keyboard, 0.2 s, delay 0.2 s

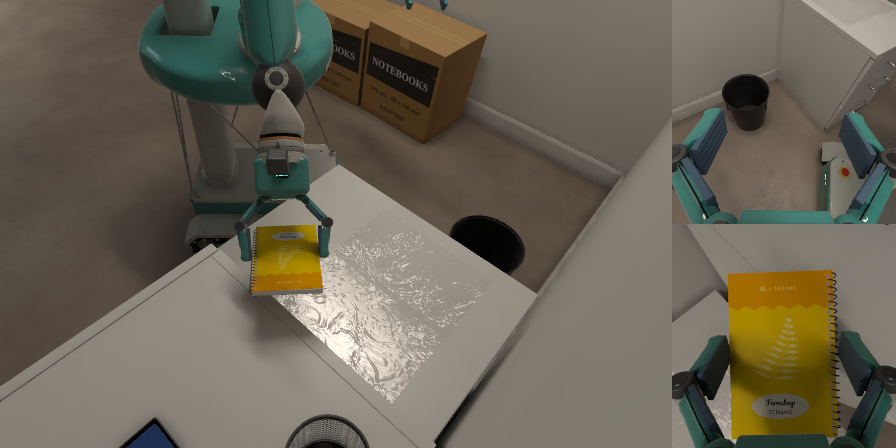R -45 483 352, 7 66 -75, -99 -1 -10, 91. L 293 531 1296, 16 40 -90, -98 -6 -20, 96. Camera 1337, 4 76 65, 100 -5 0

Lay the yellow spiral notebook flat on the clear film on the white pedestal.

R> d27 f3 w8 k1 q7 j1 x10
